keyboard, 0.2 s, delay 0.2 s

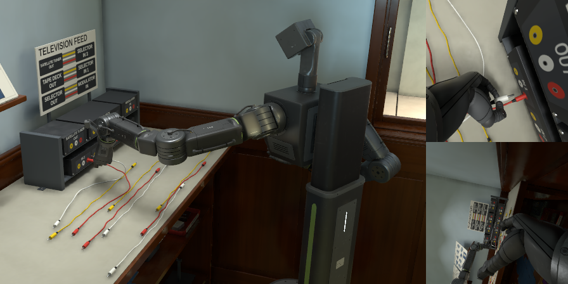R 295 829 2112, -65 -50 -57, -72 18 67, 81, tips 13 -11 103, 18 89 104, 4 90 105, -10 90 102, -23 87 86. L -394 815 1924, -18 53 83, 16 -82 55, 2, tips 15 -27 91, 15 -47 92, 5 -37 57, -9 -35 50, -18 -34 46. Base. Camera 892, 1 36 93, 100 -3 0

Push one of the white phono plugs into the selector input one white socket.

L> a3 f7 w1 x1 middle 0 0 -2 ring 0 0 -1
